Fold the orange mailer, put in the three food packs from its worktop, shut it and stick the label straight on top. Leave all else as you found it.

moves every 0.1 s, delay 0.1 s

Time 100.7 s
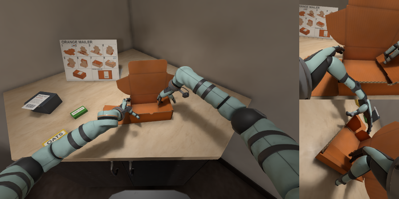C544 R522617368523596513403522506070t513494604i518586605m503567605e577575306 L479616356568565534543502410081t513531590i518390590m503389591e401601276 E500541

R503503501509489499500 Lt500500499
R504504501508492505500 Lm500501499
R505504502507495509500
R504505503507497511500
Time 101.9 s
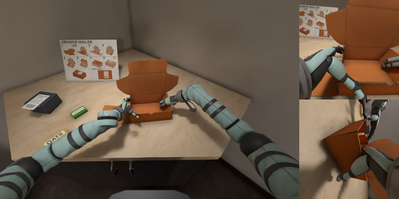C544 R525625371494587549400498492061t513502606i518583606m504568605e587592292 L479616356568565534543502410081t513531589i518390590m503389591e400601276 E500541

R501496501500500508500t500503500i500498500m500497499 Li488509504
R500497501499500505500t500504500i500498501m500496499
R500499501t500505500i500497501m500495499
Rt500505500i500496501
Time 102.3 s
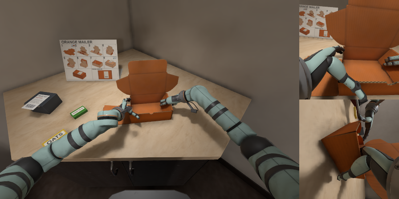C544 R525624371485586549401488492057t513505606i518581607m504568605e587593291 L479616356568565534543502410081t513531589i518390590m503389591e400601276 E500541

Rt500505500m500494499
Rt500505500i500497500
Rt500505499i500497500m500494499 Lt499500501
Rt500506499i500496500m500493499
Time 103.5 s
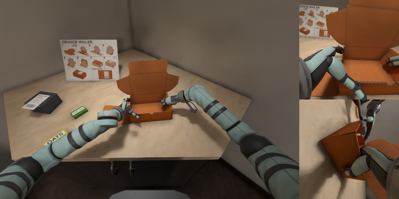C544 R524624371488586549401491492019t514526603i518559604m503557607e587593292 L479616356568565534543502410081t513531589i518390590m503389591e401601276 E500541

R503503502500501498500t502518493 Lt499500500
R503503502500501498500t502519492i500491497m502481492
R503503502499501498500t502520492i500490497m502480492 Li488510504
R503503502499501497500 Lt499500500
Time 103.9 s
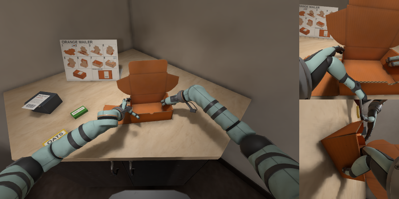C544 R524624371490586550401494491019t513526603i518558604m502556607e587593292 L479616356568565534543502410081t513531589i518390590m503389591e401601276 E500541

Rt503522491i499489497m502479492
R504504502500501498500
R504504502500501498500t503524489i500488496m503479491
R504504502499501497500
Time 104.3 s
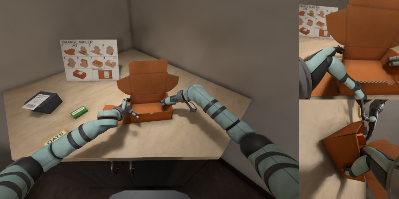C544 R524624371492586550400496491018t513526603i517558604m501556607e587592292 L479616356568565534543502410081t513531589i518390589m503389591e401601276 E500541

R503505503499501497500t503525488i500487496m503478490
Rt503526487i500486496 Li488509504m501501500
R504505502t504528487m504478490
R504503503499501502500
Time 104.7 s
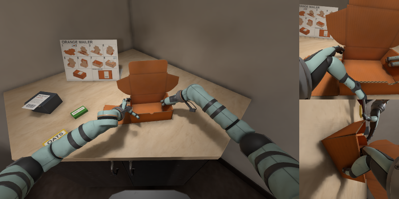C544 R524624371494586550400498491017t512526603i516556604m499555606e587592293 L479616356568565534543502410081t513531589i518390590m503389591e401601277 E500541

R504501502499501505500t504528486m503479491
R504501501499501506500
R503499500499501506500t502528485i500488496
R501498500499500504500t503531483i500485495m500476490 Lm501500500
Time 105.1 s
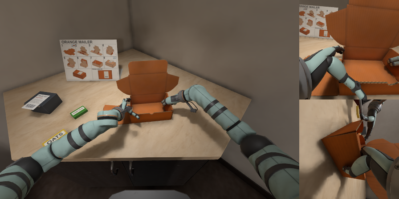C544 R525624372488586550401492491009t514530602i517552603m505551606e587593291 L479616355568565534543502410081t513531589i517390590m504390591e401601276 E500541

Rm500477489
Rt504530482i499487495m501475488 Lm500499500
Rt505532480i499487494m502474486
Li489508504
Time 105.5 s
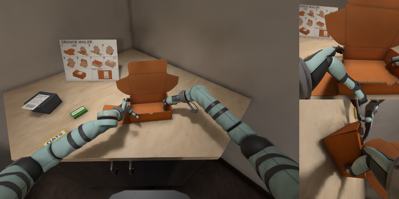C544 R525624371485586549401488491003t513532602i518548603m503548607e587593291 L478616355568565534543502410081t512531589i517390590m504390590e400601276 E500541

hold
Lt501500500
hold
R501499501
hold
Ri499489495m502474484
hold
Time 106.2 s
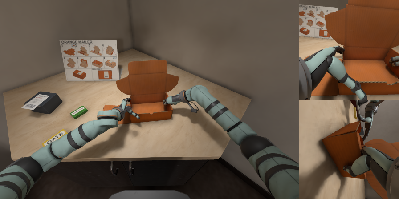C544 R525624371485586549401488491003t513532602i518547603m503547608e587593291 L479616355568565534543502410081t513531589i517390590m504389590e400601276 E500541

R500502501500501497500t504527486i500493497m502476485
R499507500500501490500t502521491i501497499m502478487 Lt499500500i490508504
R499509500500501489500t502517493i501500500m502479488 L500506502
R499512501500501494500t502515495i500503501m502481490 L500506503
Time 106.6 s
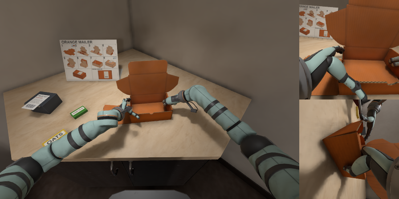C544 R525624372491586550401495491004t513531602i517548603m503547608e587592292 L478616356568565534543502410081t513531589i517390590m504389590e400601276 E500541

R500514502t503513495i500504501
R501515502t503513496i500498499m502486495
R501515502t504512496m502487495
R500516503t504511497i500497499
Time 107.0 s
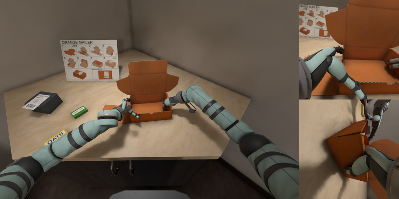C544 R525626372495586551400500491006t510529603i518550604m502546607e587592293 L479616356568565534543502410081t513531589i517390590m504389590e401601277 E500541

R501516503i499500500 Lt500499500i490507503
Ri500501500
R502514503t504511497m501489495
R502514503
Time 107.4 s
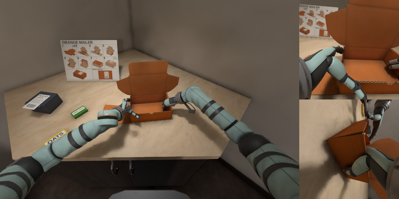C544 R524627372496587550400500492006t510528604i517548603m503545608e586593294 L479616356568565533543501410081t513531589i517390590m504389590e401601277 E500541

Lt500500501i491506502
Rt502506498m501494497
Rt500501500m501500500
Rt500499500i500501500m500501500 L501506504
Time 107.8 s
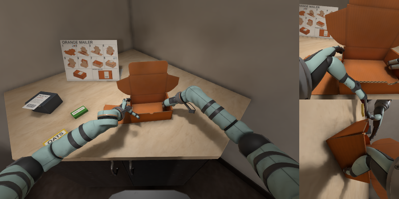C544 R524628372496587549400500492007t509527604i518548603m503545608e586592294 L479616356568565533543501410081t513531589i517390590m504389590e401601277 E500541

Rt500499500i500502500m500502500 Lt499500500m500501501
Rt501499500i500503501m500502500 Li492506503
Rt501498500i500503501m500503500
Rt502492500i500511502m500511499
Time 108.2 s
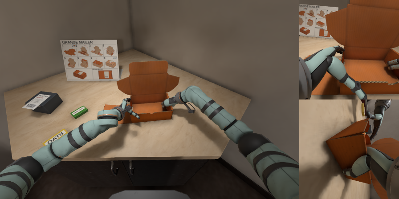C544 R524628372497588548400500492012t509524604i518550603m503547608e586592294 L479616356568565533543501410081t513531589i517390590m503389591e401601277 E500541

Rt503485500i500518502m500516498 Lt499501499
Rt504482499i500518501m500518498 Lm500501500
Rt504484499i500510500
Rt503489499i500503500 Li492505503
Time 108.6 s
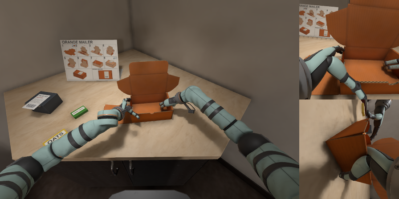C544 R524628372497588548400501492045t513508604i518569605m503564606e586592294 L479616356568565533543501410081t512532589i518390590m503389591e401601277 E500541

Ri500499501
Rt500499500i500498500
Rt500502501i500498500
Rt499504501 Lt499500500
Rt499504501 Lm500501501
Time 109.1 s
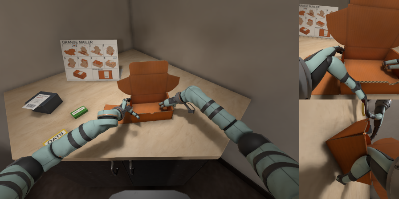C544 R524628372497588548400501492054t514502604i518568605m503568605e586592294 L479616356568565533543501410081t512532589i518390590m503389590e401601277 E500541

Rt499505500
Rt499505500 Lt500499499
Rt499504500
Rt499503500 Lt499499500
